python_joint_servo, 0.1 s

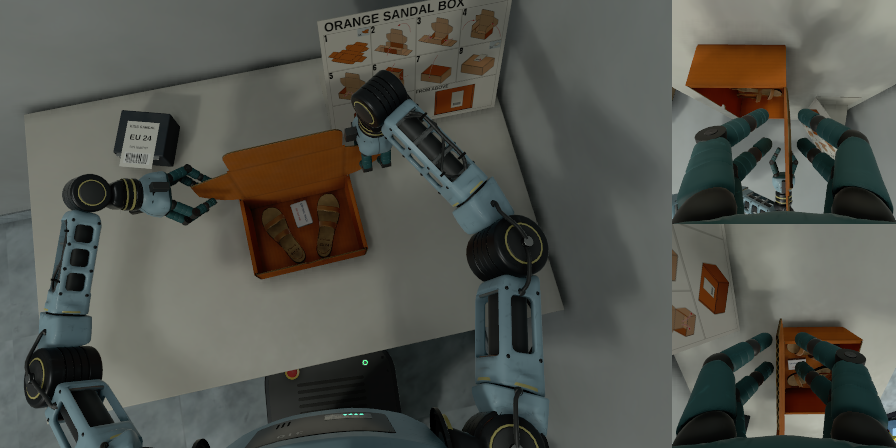R joints 80 21 -73 61 75 -97 -149, 594 -150 216, 0 0 -100, -99 -11 0, 23, tips 19 -20 131, 19 19 132, -19 20 131, -19 -20 131. L joints 44 43 -37 74 102 -79 -163, 556 196 181, 8 -76 -64, 99 11 0, 29, tips 19 22 131, 19 -24 131, -19 -21 131, -19 23 131. Torso joints 720. Base. Camera 251 -38 1118, 22 -3 -98, -13 -99 0
right.servo_j([1.390, 0.371, -1.266, 1.056, 1.304, -1.690, -2.607])
right.gripper.move(0.023)
right.move_thumb(0.019, -0.020, 0.131)
right.move_index(0.019, 0.019, 0.132)
right.move_middle(-0.019, 0.020, 0.131)
right.move_ring(-0.019, -0.020, 0.131)
left.servo_j([0.761, 0.753, -0.641, 1.287, 1.778, -1.376, -2.849])
left.gripper.move(0.029)
left.move_thumb(0.019, 0.022, 0.131)
left.move_index(0.019, -0.024, 0.131)
left.move_middle(-0.019, -0.021, 0.131)
left.move_ring(-0.019, 0.023, 0.131)
torso.move(0.720)
base.move(0.000, 0.000, 0.000)

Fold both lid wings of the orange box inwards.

right.gripper.move(0.013)
right.move_thumb(0.019, -0.015, 0.131)
right.move_index(0.019, 0.013, 0.132)
right.move_middle(-0.019, 0.014, 0.131)
right.move_ring(-0.019, -0.014, 0.131)
left.gripper.move(0.022)
left.move_thumb(0.019, 0.018, 0.131)
left.move_index(0.019, -0.020, 0.131)
left.move_middle(-0.019, -0.016, 0.131)
left.move_ring(-0.019, 0.019, 0.131)
